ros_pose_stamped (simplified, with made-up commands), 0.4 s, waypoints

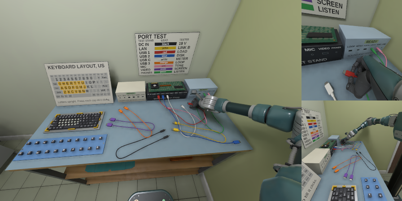R 627 -350 -2, 25 33 -91, 80 -61 0, 4, tips 18 33 106, 20 59 108, 7 43 71, -10 41 63, -21 40 56. Base. Head -4 45. Camera 134 -11 568, 70 -5 -71, -7 -100 0
pose: {position: {x: 0.6267, y: -0.3497, z: -0.0021}, orientation: {x: -0.876, y: -0.434, z: -0.191, w: 0.093}}
gripper: {position: 0.0037}
thumb: {thumb_x: 0.0179, thumb_y: 0.0326, thumb_z: 0.1058}
index: {index_x: 0.0197, index_y: 0.0592, index_z: 0.1077}
middle: {middle_x: 0.0065, middle_y: 0.0434, middle_z: 0.0714}
ring: {ring_x: -0.0099, ring_y: 0.0406, ring_z: 0.0631}
little: {little_x: -0.0215, little_y: 0.0396, little_z: 0.0565}
base: {forward: 0.0000, left: 0.0000, turn_left: 0.000}
head: {pan: -0.070, tilt: 0.786}

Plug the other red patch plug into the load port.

pose: {position: {x: 0.6245, y: -0.2989, z: 0.0182}, orientation: {x: -0.897, y: -0.388, z: -0.195, w: 0.084}}
gripper: {position: 0.0000}
thumb: {thumb_x: 0.0179, thumb_y: 0.0408, thumb_z: 0.1022}
index: {index_x: 0.0199, index_y: 0.0495, index_z: 0.1033}
middle: {middle_x: 0.0065, middle_y: 0.0435, middle_z: 0.0664}
ring: {ring_x: -0.0099, ring_y: 0.0406, ring_z: 0.0596}
little: {little_x: -0.0209, little_y: 0.0402, little_z: 0.0533}
base: {forward: 0.0000, left: -0.0001, turn_left: 0.000}
